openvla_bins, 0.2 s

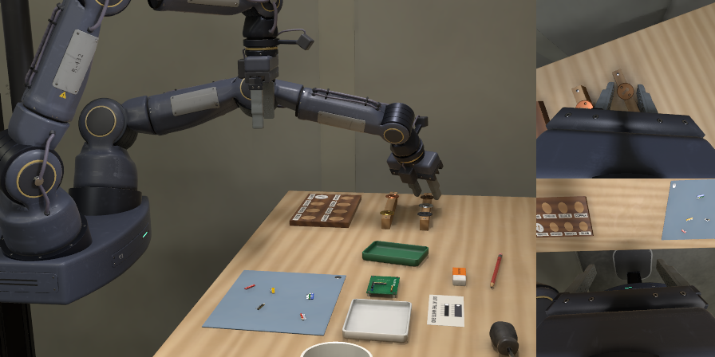R -8 -120 1502, 3 97 23, -17 24 -96, 110. L 367 31 1780, 42 67 62, 75 13 -65, 41. Camera 497, -3 -97 -23

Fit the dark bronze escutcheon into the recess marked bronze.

128 128 128 128 128 128 255 128 129 128 128 128 128 94
